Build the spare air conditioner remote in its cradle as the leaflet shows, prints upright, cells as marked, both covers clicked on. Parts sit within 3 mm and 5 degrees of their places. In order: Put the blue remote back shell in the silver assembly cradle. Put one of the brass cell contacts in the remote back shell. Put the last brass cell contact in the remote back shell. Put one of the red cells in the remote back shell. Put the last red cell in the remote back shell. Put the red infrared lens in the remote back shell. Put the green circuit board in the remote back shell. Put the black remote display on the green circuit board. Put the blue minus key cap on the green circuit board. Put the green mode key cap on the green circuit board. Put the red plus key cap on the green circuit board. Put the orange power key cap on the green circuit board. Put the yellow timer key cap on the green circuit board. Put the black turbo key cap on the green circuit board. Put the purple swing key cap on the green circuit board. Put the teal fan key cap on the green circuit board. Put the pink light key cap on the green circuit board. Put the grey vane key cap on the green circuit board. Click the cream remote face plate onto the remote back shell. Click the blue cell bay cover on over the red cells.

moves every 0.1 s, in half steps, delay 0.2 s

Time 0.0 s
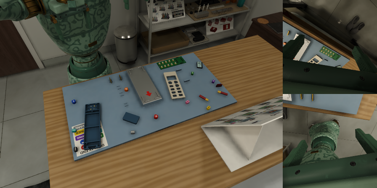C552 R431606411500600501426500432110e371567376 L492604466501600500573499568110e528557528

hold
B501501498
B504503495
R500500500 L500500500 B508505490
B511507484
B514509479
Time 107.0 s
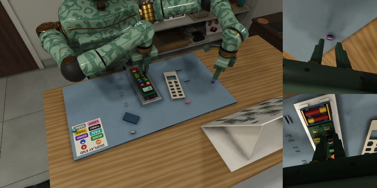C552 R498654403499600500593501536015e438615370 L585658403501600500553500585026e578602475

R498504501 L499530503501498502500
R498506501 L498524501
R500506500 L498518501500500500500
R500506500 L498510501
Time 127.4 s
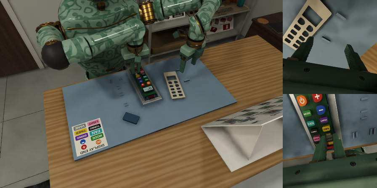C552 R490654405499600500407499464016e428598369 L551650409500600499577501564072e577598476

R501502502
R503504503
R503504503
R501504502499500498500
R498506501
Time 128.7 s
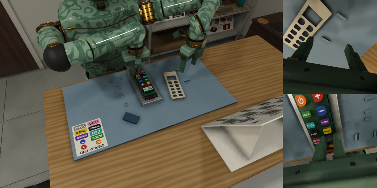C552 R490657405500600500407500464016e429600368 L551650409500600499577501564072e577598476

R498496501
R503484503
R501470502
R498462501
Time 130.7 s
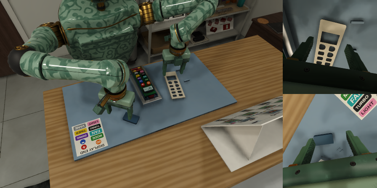C552 R474649341500600501406500533072e406598361 L534658407500600499599500515072e575597466

hold
hold
hold
hold
L499510503500502500500
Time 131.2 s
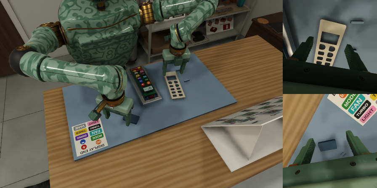C552 R474649337500600501407499537072e407598361 L534658407500600499599500515072e575597466

L499520503
L499528503
L499530503
L499526503
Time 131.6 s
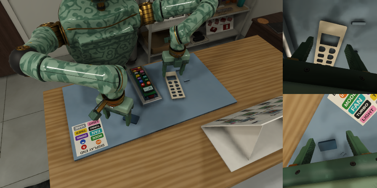C552 R474649337500600501407500537072e407598361 L534661407500600499599500514072e575598466

L499518503
L500510500
L500506500500500500482
hold
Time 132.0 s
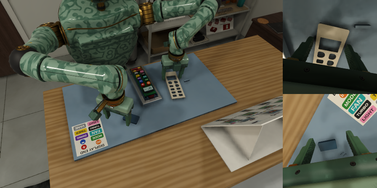C552 R474649337500600501407500537072e407598361 L534666407500600500599500514072e576601465

hold
hold
R497498499 L498496501
R485498495 L498482501
R475498491 L499466503500500500490
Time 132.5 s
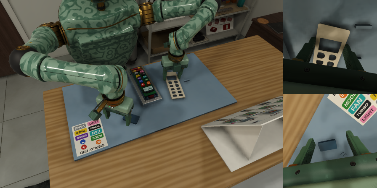C552 R474649337500600501407500537072e407598361 L534667407500600500599500514061e576601465

R467498487 L499444503
R470498488 L498432501500496500500
R482500492 L492446497500480500500
R493500498 L486472491500460500500
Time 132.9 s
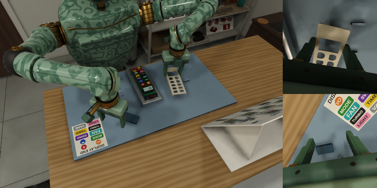C552 R468649335500600501407500537072e403598361 L534658407500600499599500515061e575598466

L480488482500432500500
L472496479500410500500
L469500476499400498500e485494463
Re499506498 L468500474500396500500
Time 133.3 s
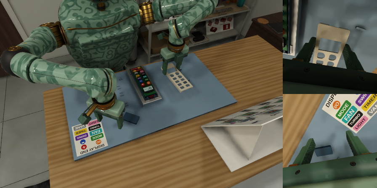C552 R467649334500600501407500537072e401598361 L531652404500600500586500552061e573595464

L466498475500394500500
L466500475500394500500
L466498475500394500500
L466498475500394500500
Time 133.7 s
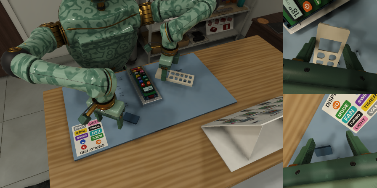C552 R467649334500600501407499537072e401599360 L524652398501600500524499597061e570595455

L468500474497394499500
L468500474497394499500
L466498475498394501500
L466498475500396500500
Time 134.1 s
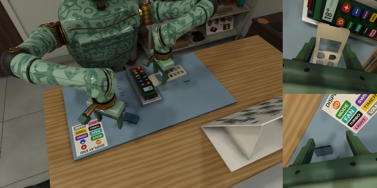C552 R467649334500600501407499537072e401599360 L517652392500600500447500585061e566596446

L468498474500396500500
L469500476499396498500
L470500478499402498500
L473500481499414498500
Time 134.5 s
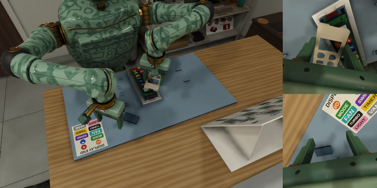C552 R467649334500600501407500537072e401599360 L510652386499600500402499522061e561598438

L482502486498440501500
L490506491498466501500
L497512497500486500500
L498516501500496500500
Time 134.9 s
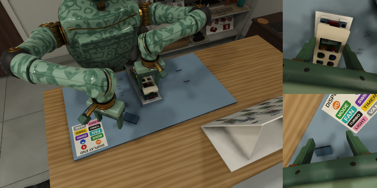C552 R467649334500600501407500537072e401599360 L505653382500600500406500467061e557600433

hold
hold
hold
L502502499
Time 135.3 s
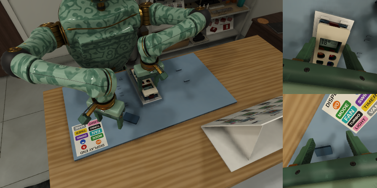C552 R467649334500600501407500537072e401599360 L505655382500600500407499464061e557602432

L504504499499500498500
L502504499
L498504501
L499506503
L501506502
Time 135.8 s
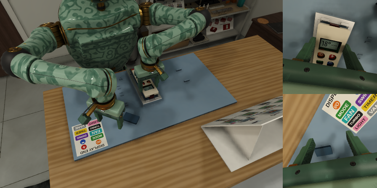C552 R467649334500600501407500537072e401599360 L505656382500600499407500464061e557602432

L501506502
L498506501
hold
hold
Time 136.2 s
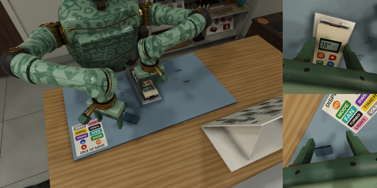C552 R467649334500600501407500537072e401599360 L505657382500600499407500464061e557603432

hold
L501492502
L499486503
L498484505
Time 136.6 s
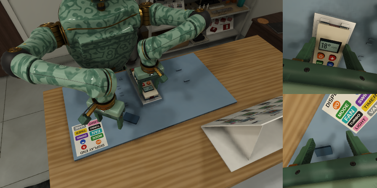C552 R467649334500600501407499537072e401599360 L505658382500600499407500464061e557603431

L497488508
L498492505
hold
hold
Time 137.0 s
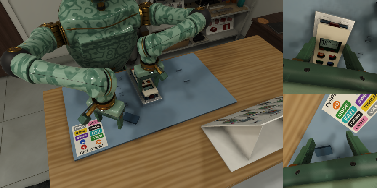C552 R467649334500600501407500537072e401599360 L505656382500600499407500464061e557602432

hold
L502500499
L503502497
L501504497
L500504500
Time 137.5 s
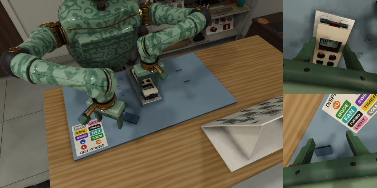C552 R467649334500600501407500537072e401599360 L505655382500600499407500464061e557602432

L500504500
L500506500
L498506501
L499506503
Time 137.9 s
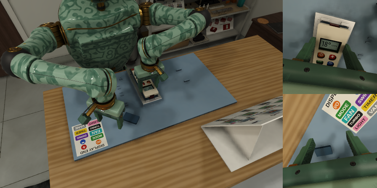C552 R467649334500600501407500537072e401599360 L505657382500600499407500464061e557603432

hold
hold
hold
hold
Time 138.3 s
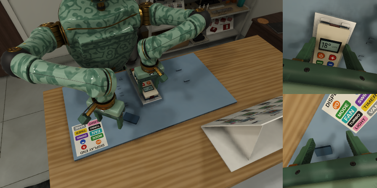C552 R467649334500600501407500537072e401599360 L505658382500600499407500464061e557603432

L498502501
L498506501
L498508501
L498508501
L498508501
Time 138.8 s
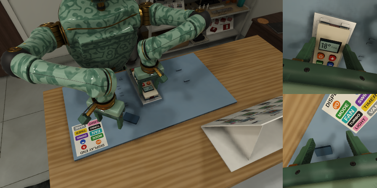C552 R467649334500600501407500537072e401599360 L505659382500600499407500464061e557604431

L498510501
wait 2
L501504502
L501498502
L498496501
L498492501
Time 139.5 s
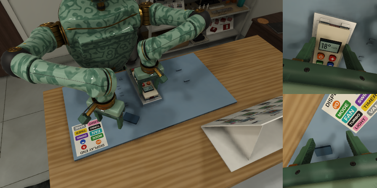C552 R467649334500600501407500537072e401599360 L505659382500600499407500464061e557604431

hold
hold
hold
L501500502
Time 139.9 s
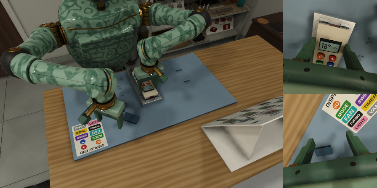C552 R467649334500600501407500537072e401599360 L505658382501600499407500464061e557603431

L501502502
L499504503
hold
hold
L498500501498500501514
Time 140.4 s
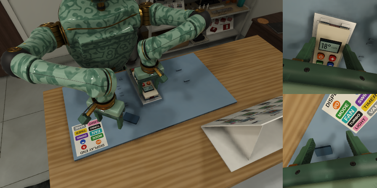C552 R467649334500600501407500537072e401599360 L505659382500600499407500464061e557604431

L498500501500500500509
L501500502500500500500
hold
L501496502
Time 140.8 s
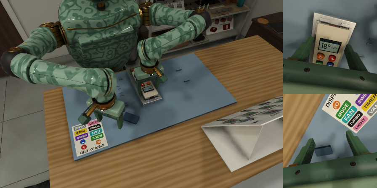C552 R467649334500600501407500537072e401599360 L505659382500600499407500464070e557604431

L498482501
L498468501
L499460503
R501498504 L503458503
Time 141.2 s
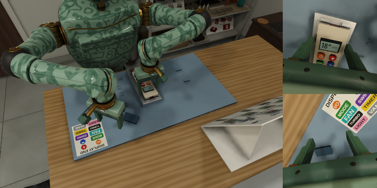C552 R467649334500600501407500537072e401599360 L505658382500600499407500464070e557603432

R513498512 L522472500
R527500526 L544490502
R552502546 L573498506
R569504561 L597498505
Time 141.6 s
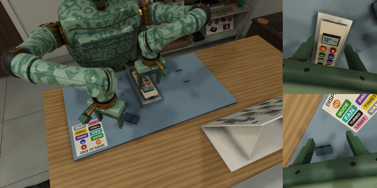C552 R468649335500600501407500537072e402599360 L507650382500600499407500464070e557599434

R567518560 L607498505
R549532547 L609498504
R525534527 L607498503
R511526511 L598498502
